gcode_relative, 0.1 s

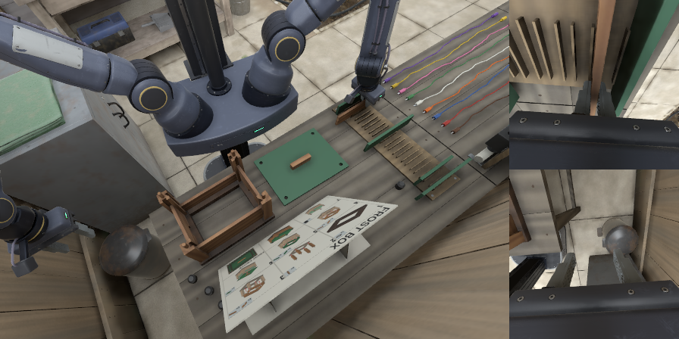R 340 -499 201, 0 0 -100, 17 -99 0, 56. L 181 503 37, -6 33 -94, -99 -17 0, 8. Base. Camera 646 -93 777, -46 11 -88, 39 92 -9

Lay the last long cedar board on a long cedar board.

T2 G91 G1 X-0.3 Y0.3 Z3.8 A0.0 B0.0 C0.0 S0.5
